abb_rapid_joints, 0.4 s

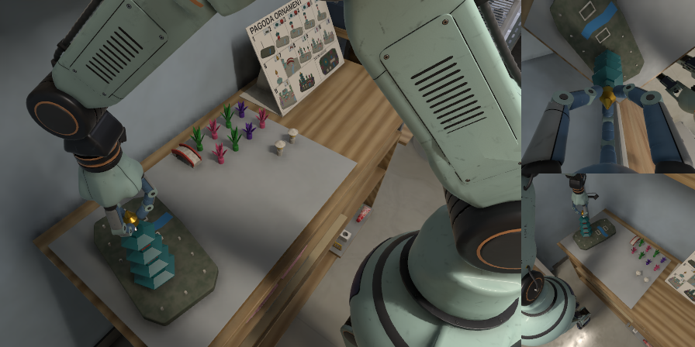R joints -27 31 97 -2 48 -165, 465 239 1006, 0 1 -100, -97 -24 0, 18, tips 0 -17 146, 15 8 146, -15 8 146. Torso joints 322. Base. Camera 73 374 1516, 40 -52 -75, -79 -61 0
MoveAbsJ [-27.2,30.8,97.2,-2.1,48.2,-165.2], vmax, fine, tool0;
g_MoveTo 18.3;
Set_thumb [0.0,-17.4,145.9];
Set_index [14.9,8.2,145.6];
Set_middle [-15.0,8.1,145.9];
Set_torso [321.6];
Set_base [0.0,0.0,0.0];

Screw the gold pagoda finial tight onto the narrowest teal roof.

MoveAbsJ [-27.5,31.1,97.9,-2.8,47.2,-164.3], vmax, fine, tool0;
g_MoveTo 3.7;
Set_thumb [0.0,-5.0,139.9];
Set_index [2.6,-1.6,138.5];
Set_middle [-2.0,-1.8,138.8];
Set_base [-0.1,0.0,0.0];
